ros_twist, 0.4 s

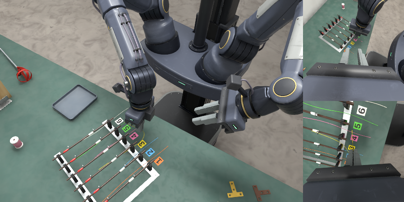R 481 92 879, 9 2 -100, -97 -22 -9, 1. L 430 267 1059, 28 -68 -67, -91 -41 3, 24. Camera 788 397 1579, -48 -39 -79, -64 76 1

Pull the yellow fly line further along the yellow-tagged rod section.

right_twist: {linear: {x: 0.003, y: 0.004, z: 0.004}, angular: {x: 0.06, y: -0.16, z: 0.68}}
right_gripper: {position: 0.005}
left_twist: {linear: {x: 0.100, y: -0.057, z: -0.076}, angular: {x: -0.11, y: 0.44, z: 0.33}}
left_gripper: {position: 0.024}
